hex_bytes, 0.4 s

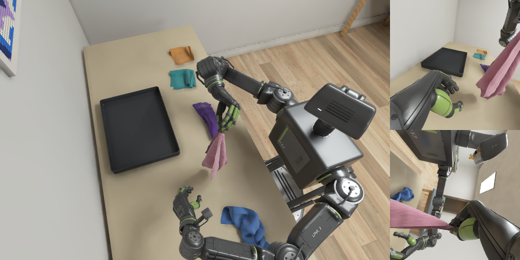R 97 670 414, -26 44 -86, 92 -15 -36, 0, tips 12 39 125, 21 47 124, 4 47 126, -13 47 122, -27 49 110. L 2 899 263, 42 70 58, 76 7 -64, 26, tips 16 -26 124, 21 -68 125, 4 -68 125, -13 -68 122, -28 -70 110. Base. Camera 1835, 0 85 52, 100 0 0

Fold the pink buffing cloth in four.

800800800800800800FFF8008008008008008008008008008008008008008008008B083F8F58167B77E4BA8800800800800800800800800800800800800800800800800800800
